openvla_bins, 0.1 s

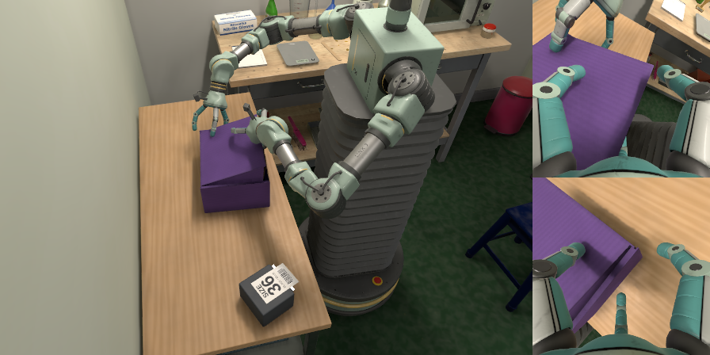R -213 -178 1526, -20 96 19, -26 -24 93, 111, tips 0 -64 146, 55 32 147, -54 32 146. L -52 -173 1432, -30 -15 94, 43 -90 0, 110, tips 0 63 146, 55 -32 147, -54 -32 147. Base. Camera 1941, -1 -69 -72

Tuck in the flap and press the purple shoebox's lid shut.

129 128 128 128 128 128 195 128 128 128 128 128 128 128 128 128 136 129 125 128 128 128 196 128 128 128 128 128 128 128 128 128 128 128 128
